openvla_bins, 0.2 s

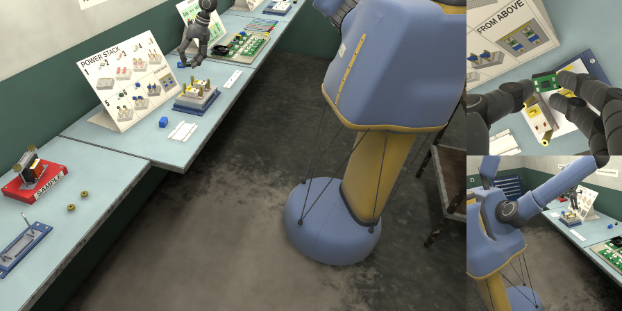R -197 -417 1441, -37 74 56, 77 -9 63, 21, tips 0 -23 177, 15 24 178, -15 17 177. Base. Camera 1579, 3 -77 -63

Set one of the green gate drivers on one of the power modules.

134 159 106 139 117 85 11 128 128 128 128 129 128 128 129 128 128 128 128
